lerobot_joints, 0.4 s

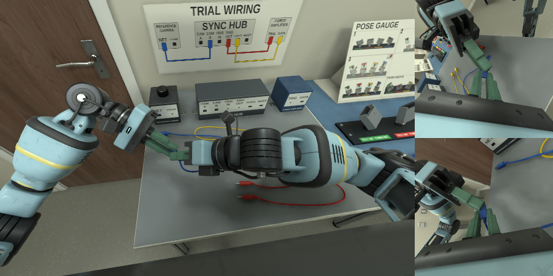R joints 80 35 -67 132 -138 56 84, 423 31 113, 39 76 -51, 31 -64 -71, 15. L joints 73 26 -38 99 -76 91 -113, 444 49 116, -35 -76 -55, -29 65 -70, 11. Torso joints 410. Base. Head -8 50. Camera 188 -10 461, 63 -9 -77, -14 -99 0
{"right_j1.pos": 80.0, "right_j2.pos": 35.0, "right_j3.pos": -67.2, "right_j4.pos": 132.5, "right_j5.pos": -138.3, "right_j6.pos": 55.5, "right_j7.pos": 84.2, "right_grip.pos": 13, "left_j1.pos": 73.0, "left_j2.pos": 26.4, "left_j3.pos": -37.6, "left_j4.pos": 99.3, "left_j5.pos": -76.5, "left_j6.pos": 91.4, "left_j7.pos": -113.1, "left_grip.pos": 10, "t1.pos": 409.8, "forward.pos": 0.0, "left.pos": 0.0, "turn_left.pos": 0.0, "pan.pos": -7.8, "tilt.pos": 50.4}

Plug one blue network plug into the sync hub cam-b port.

{"right_j1.pos": 80.0, "right_j2.pos": 35.0, "right_j3.pos": -67.2, "right_j4.pos": 132.5, "right_j5.pos": -138.3, "right_j6.pos": 55.5, "right_j7.pos": 84.2, "right_grip.pos": 0, "left_j1.pos": 73.0, "left_j2.pos": 26.4, "left_j3.pos": -37.6, "left_j4.pos": 99.2, "left_j5.pos": -76.5, "left_j6.pos": 91.4, "left_j7.pos": -113.1, "left_grip.pos": 25, "t1.pos": 409.8, "forward.pos": 0.0, "left.pos": 0.0, "turn_left.pos": 0.0, "pan.pos": -7.8, "tilt.pos": 50.4}
